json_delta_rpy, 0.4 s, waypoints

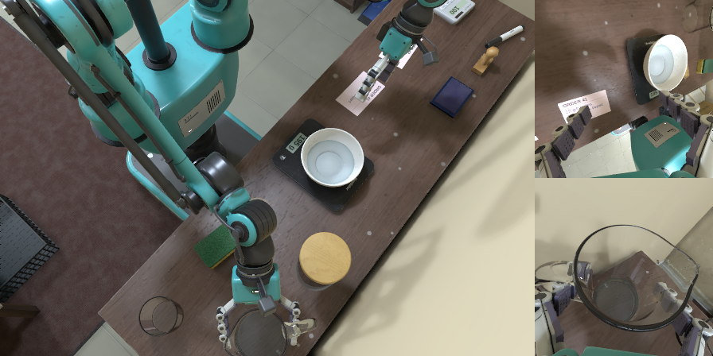R 634 -351 934, 53 -55 -65, -72 -69 0, 112. L 472 244 939, 0 -42 -91, 0 -91 42, 116. Camera 625 -315 1760, -22 26 -94, 76 65 0

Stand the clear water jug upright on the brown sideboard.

{"right": {"position": {"x": -23.0, "y": 24.3, "z": 25.6}, "grip": 1.00}, "left": {"position": {"x": 0.1, "y": 0.1, "z": 0.0}}}
